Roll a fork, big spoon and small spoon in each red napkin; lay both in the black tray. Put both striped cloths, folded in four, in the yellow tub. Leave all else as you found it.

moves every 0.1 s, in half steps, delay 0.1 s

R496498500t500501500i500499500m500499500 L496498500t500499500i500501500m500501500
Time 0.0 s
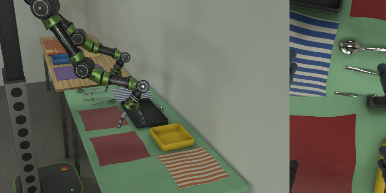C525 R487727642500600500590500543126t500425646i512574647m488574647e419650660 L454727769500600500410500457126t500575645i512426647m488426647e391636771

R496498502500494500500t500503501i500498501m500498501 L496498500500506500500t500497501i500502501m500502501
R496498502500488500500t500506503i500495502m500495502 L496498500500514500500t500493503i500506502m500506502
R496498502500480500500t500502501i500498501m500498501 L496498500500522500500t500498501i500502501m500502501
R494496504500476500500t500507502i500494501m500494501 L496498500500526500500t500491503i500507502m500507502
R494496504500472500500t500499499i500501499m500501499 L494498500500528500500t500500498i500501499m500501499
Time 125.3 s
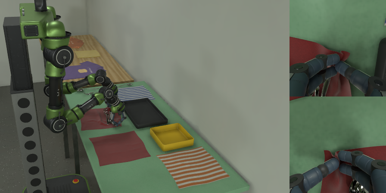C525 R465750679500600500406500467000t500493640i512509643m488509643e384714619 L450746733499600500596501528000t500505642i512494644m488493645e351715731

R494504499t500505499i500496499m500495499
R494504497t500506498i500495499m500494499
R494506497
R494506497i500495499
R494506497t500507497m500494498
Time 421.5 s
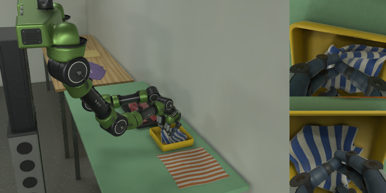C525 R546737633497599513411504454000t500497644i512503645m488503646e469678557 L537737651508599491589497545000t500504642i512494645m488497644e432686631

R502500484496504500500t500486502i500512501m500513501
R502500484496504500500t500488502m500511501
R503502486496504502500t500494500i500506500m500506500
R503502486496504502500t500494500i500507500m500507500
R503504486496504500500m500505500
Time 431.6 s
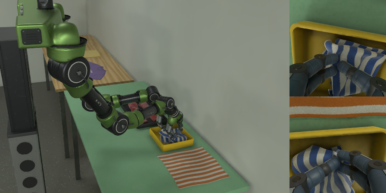C525 R549738627499600503408500461000t500495642i512508645m488507645e471677558 L537737651508599491589497545003t500510644i512490645m488490645e432686631

L496486502
hold
hold
hold
hold
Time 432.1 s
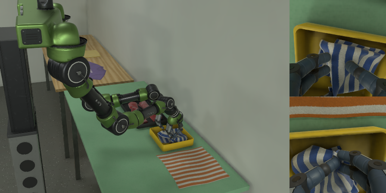C525 R549738627499600503408500461000t500495642i512508645m488506645e471677558 L537734651508599491589497545023t500521646i512480646m488481646e431686632

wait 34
R500496498 L498496500i500499500m500499500
R500486496 L494486503t500501500
R502474496502500498500 L490474505498500502500t500502500i500498500m500498500
R501466494 L489464507498500504500
R501462494504500496500 L487460507496500504500t500502500i500498500m500498500
R501460494 L485460510
R500456496502500496500 L483464510498500502500
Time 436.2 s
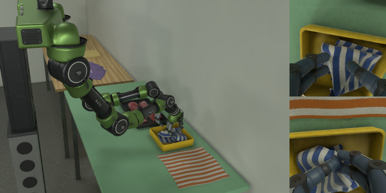C525 R549733626500600504408501461000t500495642i512508645m488506645e470678557 L535730653507599490589498545027t500523646i512478647m488479646e432686632

R500452496502500496500 L479466510i500499500m500499500
R498450498502500496500 L477470510
R498450498502500496500 L473472513498500500500
R496448498501500494500 L471472513
R496444498 L467472513498498500500
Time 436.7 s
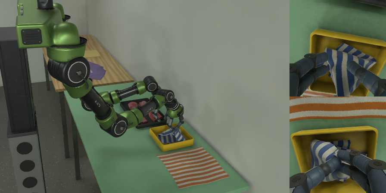C525 R549724626503600505408505461000t500495642i512508645m488506645e469679556 L532724655506599489589499546030t500524646i512477647m488477646e430687633

R496440498501500494500 L463474514t500501500i500499500m500499500
R494436497499500494500 L457474514498498500500
R494434497499500494500 L453474515t500501500m500499500
R492432497499500494500 L449474515498498498500
R492430499501500492500 L447476513498498498500
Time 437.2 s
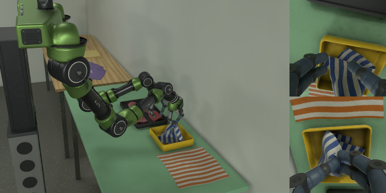C525 R549713626507600506408509461000t500495642i512508645m488506645e468679557 L525719658506599488589500546031t500525646i512476647m488476647e426688633

R492426499501500492500 L447476513498498498500
R492424497501500492500 L445480513496498498500
R491422495501500492500 L445480511
R489422495501500492500 L446484507496498498500
R487422495503500490500 L450484505
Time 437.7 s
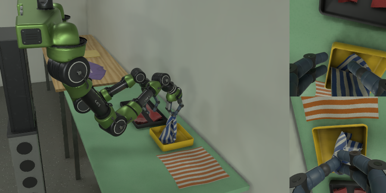C525 R548699626512599506409514461000t500495642i512508645m488506645e468678558 L514714661508599486588500548032t500525646i512476647m488476647e418691633

R485420495503500490500 L452488503496496498500
R481418494505500487500 L454488502
R477414490505500487500 L454490500496496498500
R471412489507500487500 L458490498496498498500
R466412485507500487500 L457492496496498498500
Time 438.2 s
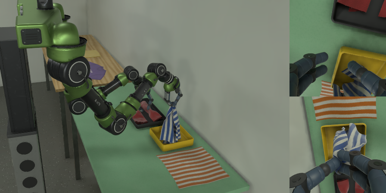C525 R545683625520598509410522461000t500495642i512508645m488506645e468678559 L505712662510598484587500549032t500525646i512476647m488476647e412692632

R462416484507500485500 L459492496496498498500
R458422482505500485500 L459494496496498498500
R456428480505500487500 L463494496496498498500
R456436480505500489500 L465494495496498498500
R456448480505500489500 L469496493498498498500
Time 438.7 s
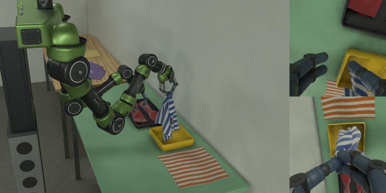C525 R538667623529595513413532463000t500495642i512508645m488506645e465678560 L497711662511598481586500551032t500525646i512476647m488476647e405693630

R458458480503500492500 L471496495498498498500
R458468478503500492500 L473498493498498498500
R455474476503500494500 L475498494498500498500
R454480476503500494500 L477498494498500498500
R453482474 L479500494498500498500
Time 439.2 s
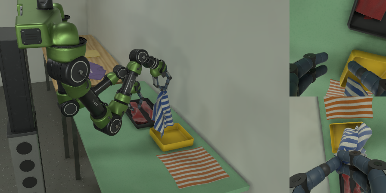C525 R530659619535592515415538463000t500495642i512508645m488506645e462680560 L492710661513597479586500552032t500525646i512476647m488476647e401694627

R453486474502500496500 L481498494
R451486475502500496500 L483498494498500498500
R451488475 L483498494
R452490477502500496500 L485500493
R454490476 L487498495498500500500
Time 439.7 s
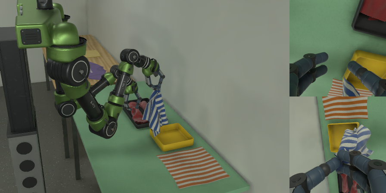C525 R521656615538591517416542464000t500495642i512508645m488506645e457683558 L489710660514597478586500552032t500525646i512476647m488476647e397694626

R453492474 L487498495
R454494476500500498500 L489498495
R455496476 L489500495
R454496476 L489500495500500498500
R457498476 L489498495
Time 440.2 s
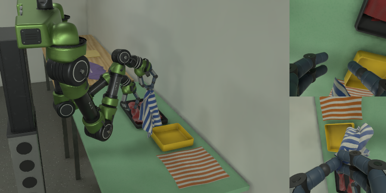C525 R512654611540590517417543464000t500495642i512508645m488506645e452685555 L486710660514596477586500552032t500525646i512476647m488476647e396694625

R468498483
L496498496
hold
hold
R498498498
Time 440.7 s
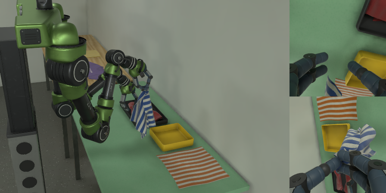C525 R506654608540590517417543464000t500495642i512508645m488507645e449686554 L485710659515596477586500552032t500525646i512476647m488476647e394694624

hold
hold
R498498496502500498500
R496498496
hold
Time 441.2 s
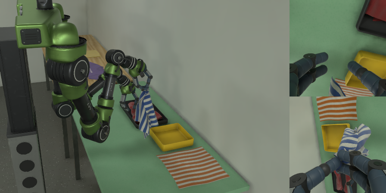C525 R506654608540590517417544464000t500495642i512508645m488507645e449686554 L485710659514596477586500552032t500525646i512476647m488476647e394694624

hold
R498498498
hold
hold
hold
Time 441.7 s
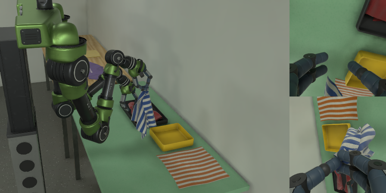C525 R506654608541590518418544465000t500495642i512508645m488507645e449686553 L485710659514596477586500552032t500525646i512476647m488476647e394694624

hold
hold
hold
hold
hold
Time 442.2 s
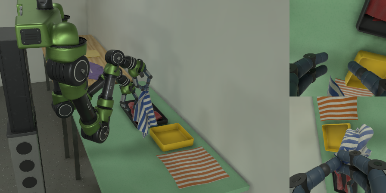C525 R506654608541590518418544465000t500495642i512508645m488507645e449686553 L485710659514596477586500552032t500525646i512476647m488476647e394694624

hold
hold
hold
hold
hold
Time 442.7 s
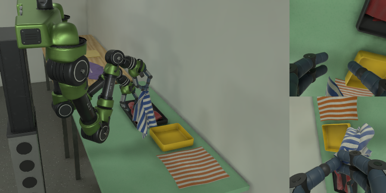C525 R506654608541590518418544465000t500495642i512508645m488507645e449686553 L485710659514596477586500552032t500525646i512476647m488476647e394694624

hold
hold
hold
hold
hold
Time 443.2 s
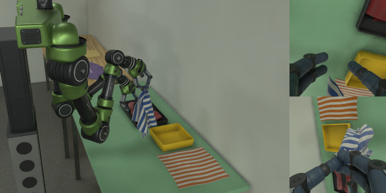C525 R506654608541590518418544465000t500495642i512508645m488507645e449686553 L485710659514596477586500552032t500525646i512476647m488476647e394694624

hold
hold
hold
hold
hold
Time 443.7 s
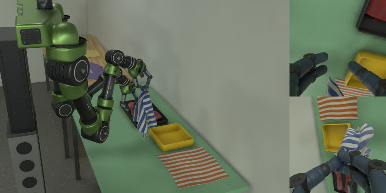C525 R506654608541590518418544465000t500495642i512508645m488507645e449686553 L485710659514596477586500552032t500525646i512476647m488476647e394694624

hold
hold
hold
hold
hold
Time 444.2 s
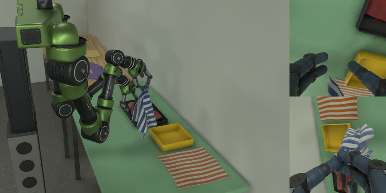C525 R506654608541590518418544465000t500495642i512508645m488507645e449686553 L485710659514596477586500552032t500525646i512476647m488476647e394694624

hold
hold
hold
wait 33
L495494488496496498500t500502500i500498500m500498500
L492490479492490497500t500503500i500497500m500497500
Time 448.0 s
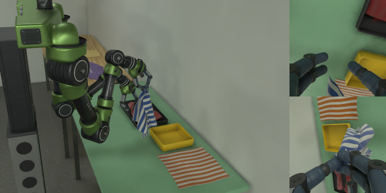C525 R506654608541590518418544465000t500495642i512508645m488507645e449686553 L485710659514596477586500552032t500525646i512476647m488476647e394694624

L489486469489484493500i500497500m500497500
L487484465487480491500t500503500i500497500m500497500
L486484459487478489500
L486482455487476489500t500503500i500497500m500497500
L487480451485474487500
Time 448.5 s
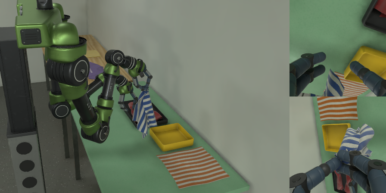C525 R506654608541590518418544465000t500495642i512508645m488507645e449686553 L484708654521594472580500560040t500529646i512472647m488472647e390694622

L489478447485472485500t500503500i500497500m500497500
Ri500492497 L490478443484468483500
L492480438484466483500t500502500i500498500m500498500
L494480436484466481500
L498482436484466481500t500501500i500498500m500498500
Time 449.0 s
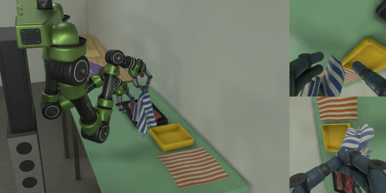C525 R506654608541590518418544465000t500495642i512508645m488507645e449686553 L482704644536588468566500575046t500532646i512469647m488469647e379692618

L500482438486466479500i500499500m500499500
L502484440488466481500t500501500i500499500m500499500
L504484441490468481500
L507486445490470483500
L507486451492474483500
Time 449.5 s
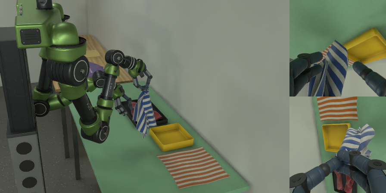C525 R506654608541590518418544465000t500495642i512507645m488507645e449686553 L483701632553580471547500588049t500533646i512468647m488468647e366689620

L508488455492476485500
L506490459495478486500
L506492463497482488500
L503494474497486492500
L502496484
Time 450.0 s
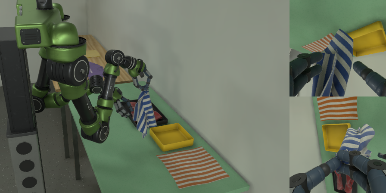C525 R506654608541590518418544465000t500495642i512507645m488507645e449686553 L484699624565572478532500595049t500534646i512467647m488467647e362688628

hold
L500498496500500498500
hold
hold
hold
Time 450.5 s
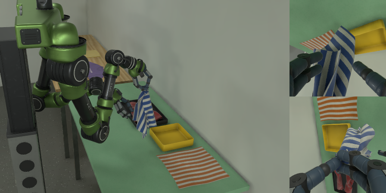C525 R506654608541590518418544465000t500495642i512507645m488507645e449686553 L485698622568571479529501596049t500534646i512467647m488467647e362688630

hold
Rm500492497
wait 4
L502502498
L506506497t500499500i500501500m500501500
L512510497t500495499i500503499m500503499
L516512496t500497500i500503500m500503500
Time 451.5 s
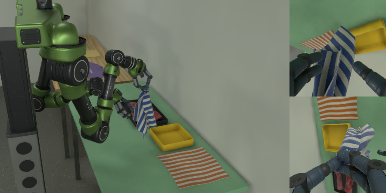C525 R506654608541590518418544465000t500495642i512507645m488506645e449686553 L486699622568571479529501596048t500533646i512468647m488468647e362688630

L520514496t500495499i500504500m500503500
L520516496t500499500i500502500
L520516496t500497500i500502500m500502500
L520516496502500500500t500501500i500500501m500499500
L518512496t500501500i500501500m500501500
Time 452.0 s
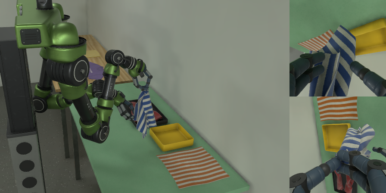C525 R506654608541590518418544465000t500495642i512507645m488506645e449686553 L490702622568571479529501596040t500528645i512472647m488471646e365689629

L514510497t500501500
L508506497
hold
hold
hold
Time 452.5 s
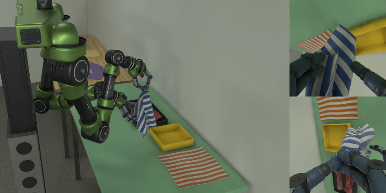C525 R506654608541590518418544465000t500495642i512507645m488506645e449686553 L492704621568571480529500596040t500529645i512472647m488472646e368690629

L502502498t500496500i500504500m500504500
L502504498i500505500
Lt500496500i500505500m500504500
Lt500496500i500505500m500504500
L500498496t500496500i500505500m500504500
Lt500496500i500505500m500504500
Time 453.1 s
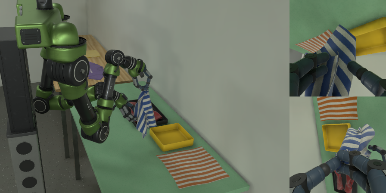C525 R506654608541590518418544465000t500495642i512507645m488506645e449686553 L493705621568571480529500596027t500523645i512479647m488478646e368690629

Lt500496500i500505500m500504500
Lt500496500i500505500m500504500
Lt500496500i500505500m500504500
Lt500496500i500505500m500504500
Lt500496500i500505500m500504500
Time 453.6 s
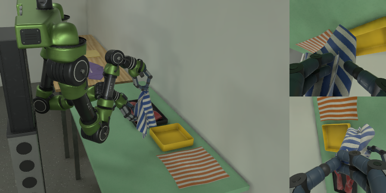C525 R506654608541590518418544465000t500495642i512507645m488506645e449686553 L493704621568571480529500596016t500518645i512486647m488483646e368690629

Lt500496500i500505500m500504500
Lt500496500i500505500m500504500
Lt500496500i500505500m500504500
Lt500496500i500505500m500504500
Lt500496500m500505500
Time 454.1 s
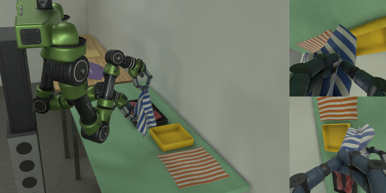C525 R506654608541590518418544465000t500495642i512507645m488506645e449686553 L493704621568571480529500596003t500511645i512493647m488489646e368690629

Lt500496500i500505500m500505500
Lt500496500i500505500m500505500
Lt500495500m500505500
Lt500494500m500505500
Lt500496500i500503499m500505500
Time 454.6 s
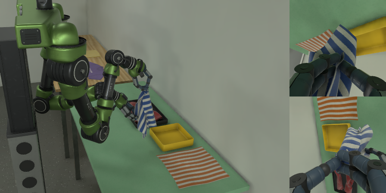C525 R506654608541590518418544465000t500495642i512507645m488506645e449686553 L493704621568571480529500596000t500508647i512496648m488495647e368690629

Lt500492496i500509496m500506497
Lt500485492i500514493m500511494
Lt500480489i500517491m500514492
Lm500513494
Lt500481490i500516492m500513494
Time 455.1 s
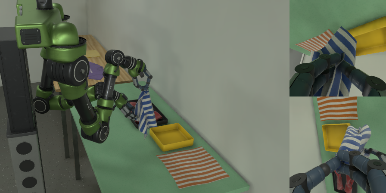C525 R506654608541590518418544465000t500495642i512507645m488506645e449686553 L493704621568571480529500596000t500507646i512497648m488497646e368690629

hold
hold
hold
hold
hold
